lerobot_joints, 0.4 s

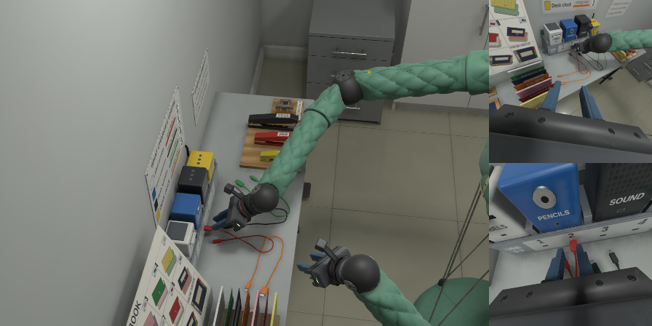R joints 70 14 -90 78 -156 66 80, 973 99 72, 74 0 -67, 0 -100 0, 23. L joints 12 47 10 126 -105 80 -12, 674 391 312, 58 -53 -62, -67 -74 0, 36. Torso joints 733. Base. Camera 676 1387 1724, 11 -68 -72, -99 -12 -3
{"right_j1.pos": 70.4, "right_j2.pos": 14.0, "right_j3.pos": -90.1, "right_j4.pos": 78.2, "right_j5.pos": -156.0, "right_j6.pos": 66.0, "right_j7.pos": 80.0, "right_grip.pos": 21, "left_j1.pos": 11.9, "left_j2.pos": 47.0, "left_j3.pos": 9.6, "left_j4.pos": 126.3, "left_j5.pos": -105.4, "left_j6.pos": 80.0, "left_j7.pos": -11.9, "left_grip.pos": 33, "t1.pos": 732.6, "forward.pos": 0.0, "left.pos": 0.0, "turn_left.pos": 0.0}

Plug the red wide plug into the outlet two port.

{"right_j1.pos": 70.5, "right_j2.pos": 14.6, "right_j3.pos": -90.8, "right_j4.pos": 79.5, "right_j5.pos": -154.8, "right_j6.pos": 62.0, "right_j7.pos": 76.5, "right_grip.pos": 21, "left_j1.pos": 11.9, "left_j2.pos": 47.0, "left_j3.pos": 9.6, "left_j4.pos": 126.3, "left_j5.pos": -105.4, "left_j6.pos": 79.9, "left_j7.pos": -11.9, "left_grip.pos": 33, "t1.pos": 732.7, "forward.pos": 0.1, "left.pos": 0.0, "turn_left.pos": 0.0}
